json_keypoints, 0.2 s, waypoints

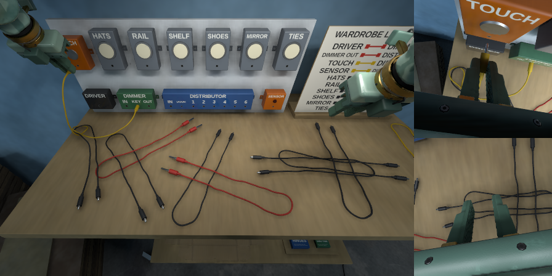R 509 -312 206, 51 1 -86, 0 -100 -1, 26. L 693 413 223, 50 1 -86, 0 -100 -1, 10. Base. Head 0 45. Camera 158 0 468, 71 0 -71, 0 -100 0
{"right": {"points": [447.3, -313.7, 309.6, 508.5, -289.1, 206.7, 508.7, -335.2, 206.1]}, "left": {"points": [633.1, 412.0, 327.1, 693.3, 397.7, 223.2, 693.4, 427.9, 223.4]}, "base": [0.0, 0.0, 0.000], "head": [0.002, 0.786]}

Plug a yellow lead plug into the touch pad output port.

{"right": {"points": [447.2, -313.4, 309.7, 508.5, -288.9, 206.9, 508.6, -334.9, 206.3]}, "left": {"points": [639.6, 411.1, 325.3, 700.0, 401.7, 221.5, 700.0, 421.9, 221.7]}}
